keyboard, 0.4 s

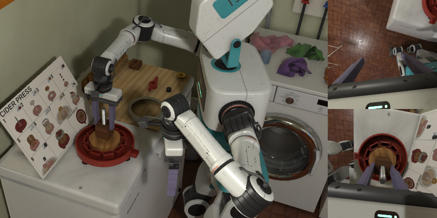R -173 1096 1292, 0 100 0, -94 0 35, 51. L 64 985 935, 0 100 0, -5 0 100, 128. Base. Camera 1243, 3 62 79, 100 -5 0

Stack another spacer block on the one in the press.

R> z23
